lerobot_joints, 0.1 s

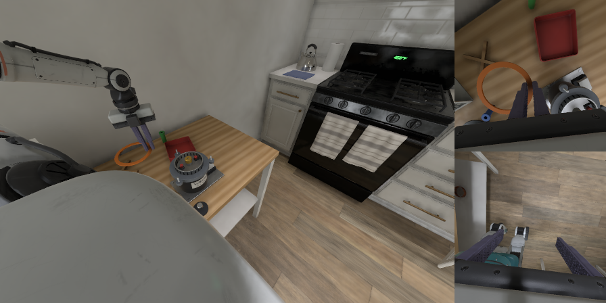R joints 139 52 -103 121 -51 97 -111, 312 -202 355, 0 0 -100, 0 -100 0, 128. L joints 36 122 -61 102 114 -64 50, 240 617 167, 4 0 -100, 93 -37 4, 12. Torso joints 367. Base. Head 45 42. Camera 129 59 563, 53 52 -67, 71 -71 0
{"right_j1.pos": 138.9, "right_j2.pos": 51.7, "right_j3.pos": -103.1, "right_j4.pos": 121.4, "right_j5.pos": -51.3, "right_j6.pos": 97.0, "right_j7.pos": -111.4, "right_grip.pos": 100, "left_j1.pos": 35.7, "left_j2.pos": 121.9, "left_j3.pos": -61.0, "left_j4.pos": 101.5, "left_j5.pos": 113.7, "left_j6.pos": -64.3, "left_j7.pos": 50.2, "left_grip.pos": 10, "t1.pos": 367.2, "forward.pos": 0.0, "left.pos": 0.0, "turn_left.pos": 0.0, "pan.pos": 44.9, "tilt.pos": 41.9}

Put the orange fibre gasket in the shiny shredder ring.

{"right_j1.pos": 138.9, "right_j2.pos": 51.8, "right_j3.pos": -103.1, "right_j4.pos": 121.4, "right_j5.pos": -51.3, "right_j6.pos": 97.0, "right_j7.pos": -111.4, "right_grip.pos": 100, "left_j1.pos": 32.5, "left_j2.pos": 121.1, "left_j3.pos": -53.1, "left_j4.pos": 106.0, "left_j5.pos": 113.1, "left_j6.pos": -65.0, "left_j7.pos": 67.2, "left_grip.pos": 0, "t1.pos": 367.2, "forward.pos": 0.0, "left.pos": 0.0, "turn_left.pos": 0.0, "pan.pos": 44.8, "tilt.pos": 42.0}
